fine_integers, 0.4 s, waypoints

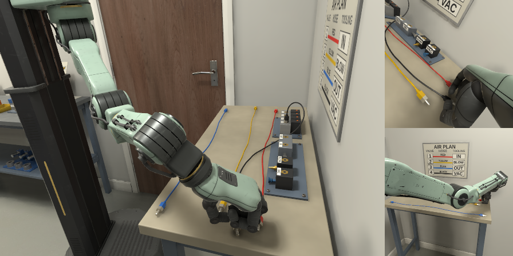R 603 -532 13, 0 9 -100, 100 0 0, 7, tips 23 37 128, 24 75 130, 8 52 88, -13 49 78. Camera 574 -934 411, -10 91 -39, 99 7 -9
60283,-53171,1305,-21808,-21762,-996,732,2282,3721,12772,2394,7511,12954,794,5214,8765,-1333,4871,7784

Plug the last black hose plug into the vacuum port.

59713,-53173,-246,-21674,-21864,-921,1028,2182,3521,12873,2294,7711,13054,794,5214,8965,-1333,4871,7984
